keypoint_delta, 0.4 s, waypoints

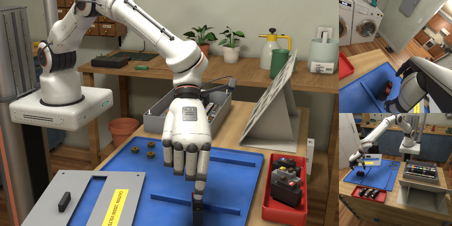R 57 486 808, -1 100 1, -1 1 -100, 62, tips 21 9 177, 21 124 178, 9 62 105, -14 57 94, -31 55 85. Base. Camera 599, -1 36 93, 100 2 0

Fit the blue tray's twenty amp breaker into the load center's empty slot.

R501549497501500503499500494t500501500i500499500m500500500r500500500l500500500 B500500500
